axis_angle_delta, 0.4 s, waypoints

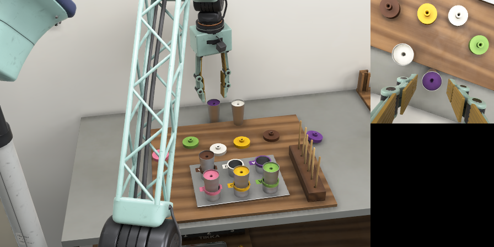R 856 47 128, 0 0 -100, -53 84 0, 64. Base. Camera -603 -329 1047, 78 26 -57, 27 -96 -7

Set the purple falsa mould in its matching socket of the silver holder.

position: 0.0 -0.1 -3.9; rotation: -0.56 -0.83 -0.01 0.5; gripper: 4.2
base: 0.0 0.0 0.0
